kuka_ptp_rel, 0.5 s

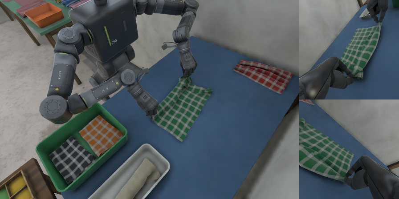R joints 69 51 -86 129 26 -81 83, 430 -158 52, 9 0 -100, 100 0 9, 0, tips 15 36 125, 17 51 125, 7 44 64, -10 43 57, -21 41 52. L joints 60 55 -72 126 45 -64 43, 414 142 56, 0 0 -100, -86 50 0, 0, tips 14 -38 125, 18 -52 126, 7 -44 65, -10 -42 57, -22 -41 52. Torso joints 271. Base. Camera 778 -454 740, -48 39 -79, 74 66 -12

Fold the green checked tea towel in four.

R: PTP_REL {A1 -4.11, A2 0.94, A3 -4.25, A4 4.18, A5 -10.32, A6 -1.54, A7 5.17}
L: PTP_REL {A1 -3.79, A2 2.02, A3 -3.20, A4 4.17, A5 -7.22, A6 1.35, A7 4.60}
